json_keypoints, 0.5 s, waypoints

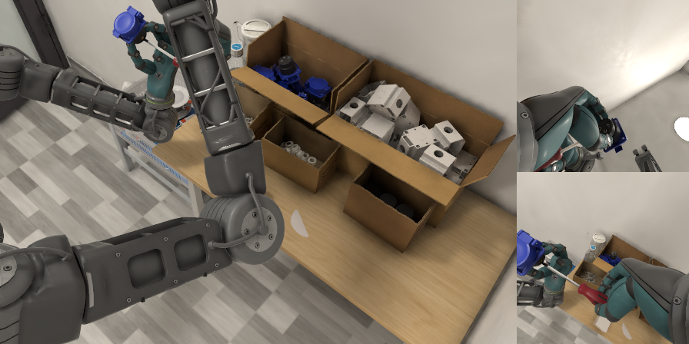R 514 -67 1027, -25 13 -96, 97 7 -24, 18, tips 14 30 123, 21 63 125, 3 64 124, -13 63 121. L 513 88 1021, -42 6 91, -91 3 -42, 27, tips 14 -25 124, 24 -67 125, 6 -67 125, -11 -44 56. Base. Camera 91 -573 1579, 46 39 -80, 65 -76 0
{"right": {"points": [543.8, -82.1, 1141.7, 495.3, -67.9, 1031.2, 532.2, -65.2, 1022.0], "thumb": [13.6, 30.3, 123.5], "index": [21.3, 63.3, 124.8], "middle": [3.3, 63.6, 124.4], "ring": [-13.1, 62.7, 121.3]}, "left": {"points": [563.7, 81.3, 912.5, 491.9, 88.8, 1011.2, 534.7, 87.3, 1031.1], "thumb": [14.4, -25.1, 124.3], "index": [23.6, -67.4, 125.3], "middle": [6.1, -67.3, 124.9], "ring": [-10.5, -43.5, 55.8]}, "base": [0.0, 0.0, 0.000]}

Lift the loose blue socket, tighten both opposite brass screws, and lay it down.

{"right": {"points": [545.6, -85.0, 1141.0, 501.8, -70.4, 1029.7, 524.1, -68.9, 1023.5], "thumb": [19.6, 57.2, 112.5], "index": [20.6, 47.6, 119.1], "middle": [3.8, 56.7, 121.4], "ring": [-12.2, 58.2, 119.6]}, "left": {"points": [564.5, 80.3, 914.0, 497.7, 86.9, 1014.7, 526.6, 85.9, 1028.8], "thumb": [15.2, -45.2, 118.3], "index": [22.1, -56.3, 122.2], "middle": [6.1, -58.4, 122.0], "ring": [-10.5, -43.6, 55.9]}, "base": [-0.1, -0.1, 0.000]}
